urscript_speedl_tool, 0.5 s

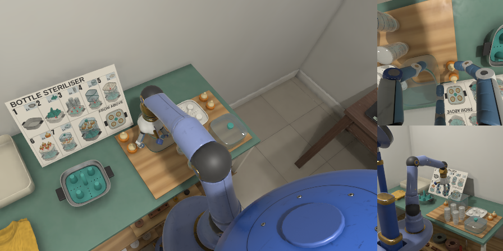R -21 934 557, -1 100 0, -100 -1 9, 63, tips 0 -40 146, 34 20 146, -34 20 147. Base. Camera 1111, 12 82 55, 99 -14 0

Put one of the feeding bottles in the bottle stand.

speedl(in_tool([-0.081, -0.202, 0.002, -0.01, -0.01, 0.64]), a=5)
rq_move(141)
set_thumb([0.000, 0.000, 0.000])
set_index([0.000, 0.000, 0.000])
set_middle([0.000, 0.000, 0.000])
set_base([0.000, 0.000, 0.000])
